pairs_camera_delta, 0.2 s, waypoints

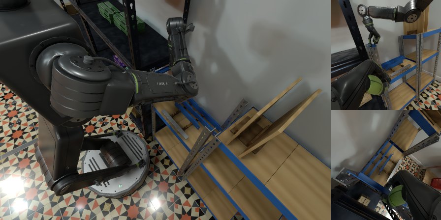R 40 -239 812, -33 15 93, 50 87 4, 0, tips 15 35 124, 17 53 126, 7 45 62, -10 43 56, -22 42 51. L -252 -90 776, 42 76 50, -88 47 4, 0, tips 14 -42 123, 22 -51 125, 4 -49 125, -12 -51 122, -28 -53 110. Base. Camera 828, 5 -56 -83

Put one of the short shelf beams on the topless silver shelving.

R: position x=-11 y=-13 z=+7 rotation rx=+0.0 ry=+0.2 rz=+0.3 grip=+1 thumb thumb_x=+1 thumb_y=+8 thumb_z=-2 index index_x=+1 index_y=-6 index_z=-2 middle middle_x=+0 middle_y=-1 middle_z=+0 ring ring_x=+0 ring_y=-1 ring_z=+0 little little_x=+1 little_y=-1 little_z=+0 | L: position x=+0 y=+0 z=+0 rotation rx=+0.1 ry=+0.0 rz=+0.0 grip=+1 thumb thumb_x=+1 thumb_y=-2 thumb_z=+0 index index_x=+0 index_y=+2 index_z=+0 middle middle_x=+0 middle_y=+0 middle_z=+0 ring ring_x=+0 ring_y=-1 ring_z=+0 little little_x=+0 little_y=-1 little_z=+0 | base forward=+0 left=+0 turn_left=+0.0
